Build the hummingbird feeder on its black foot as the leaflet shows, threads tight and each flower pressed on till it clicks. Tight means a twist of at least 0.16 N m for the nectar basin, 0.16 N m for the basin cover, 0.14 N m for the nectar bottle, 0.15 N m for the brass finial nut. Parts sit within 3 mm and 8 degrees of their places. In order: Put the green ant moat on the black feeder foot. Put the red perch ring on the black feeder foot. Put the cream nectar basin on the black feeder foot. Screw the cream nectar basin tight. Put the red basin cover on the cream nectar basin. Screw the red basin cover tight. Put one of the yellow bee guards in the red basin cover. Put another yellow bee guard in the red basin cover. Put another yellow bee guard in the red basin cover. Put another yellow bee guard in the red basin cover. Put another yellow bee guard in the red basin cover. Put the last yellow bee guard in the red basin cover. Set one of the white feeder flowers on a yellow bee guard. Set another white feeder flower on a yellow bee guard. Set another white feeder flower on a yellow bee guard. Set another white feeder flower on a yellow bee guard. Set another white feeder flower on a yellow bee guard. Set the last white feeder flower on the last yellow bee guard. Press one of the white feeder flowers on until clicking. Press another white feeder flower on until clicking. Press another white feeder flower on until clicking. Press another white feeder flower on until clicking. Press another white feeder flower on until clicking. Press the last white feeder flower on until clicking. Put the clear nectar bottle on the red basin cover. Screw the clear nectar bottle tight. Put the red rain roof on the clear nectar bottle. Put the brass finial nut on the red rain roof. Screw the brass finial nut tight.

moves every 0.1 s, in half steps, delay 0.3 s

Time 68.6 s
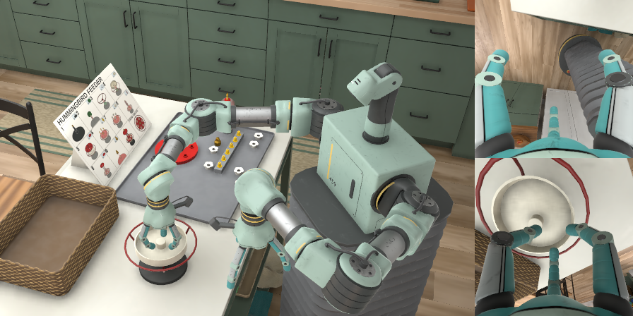C539 R448800530500600500499500400045t500470646i527515647m474515646e476736595 L511757474500600500463500593142t500582647i571459647m429459647e557710422

B498497507
B498497508
B498497509
B498497509
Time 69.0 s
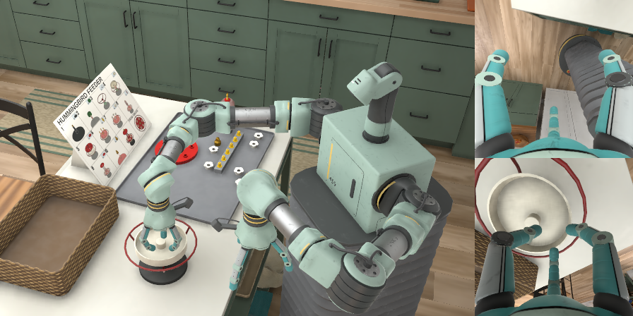C539 R449800528500600500501500400045t500470646i527515647m474515646e475736594 L513758473500600500461500592142t500582647i571459647m429459647e559710422

B498497509
B498497509
B497497510
B497497509
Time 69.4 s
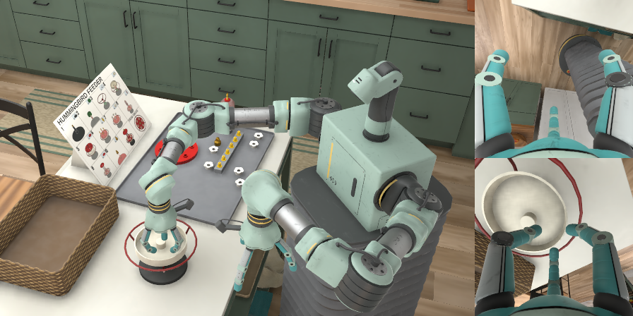C539 R450800526500600500503500400045t500470646i527515647m474515646e475736593 L515757473500600500459500591142t500582647i571459647m429459647e563710423

B498497509
B498497508
B498497508
B498498507
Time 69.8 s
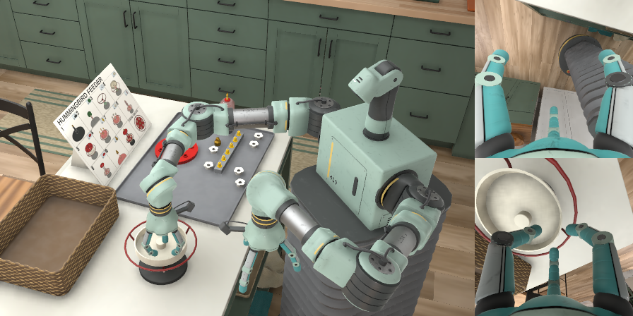C539 R451800524500600500506500400045t500470646i527515647m474515646e474736591 L517757472500600500456500590142t500582647i571459647m429459647e566710424

B499498507
B499498506
B498498506
B498498504
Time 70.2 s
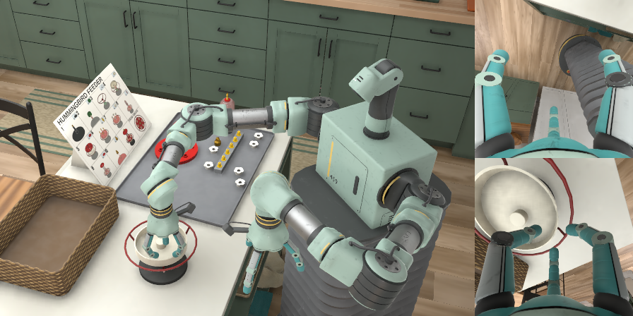C539 R452800522500600500508500400045t500470646i527515647m474515646e473736589 L519757472500600500454500589142t500582647i571459647m429459647e569710424

B499499503
B500499502
hold
hold
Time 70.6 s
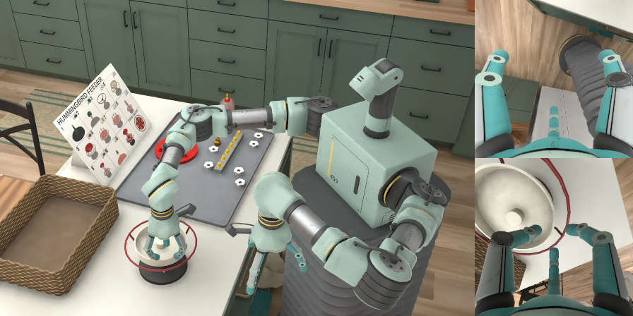C539 R452800521500600500510500400045t500470646i527515647m474515646e473736588 L521758472500600500453500588142t500582647i571459647m429459647e572710425

hold
hold
R502480506t500496500i503502500m496502500
R501464515t500495500i504503500m495503500
